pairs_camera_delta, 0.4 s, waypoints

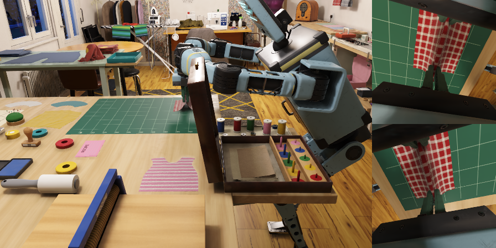R 3 -159 1560, 4 91 42, -100 1 6, 6. L -1 -116 1460, 4 91 41, 100 -1 -6, 6. Base. Camera 523, -3 -92 -40

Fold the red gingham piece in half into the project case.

R: position x=-1 y=-30 z=-13 rotation rx=+0.1 ry=+0.0 rz=+0.0 grip=-2 | L: position x=-1 y=-30 z=-13 grip=-1 | base forward=+0 left=+0 turn_left=+0.0
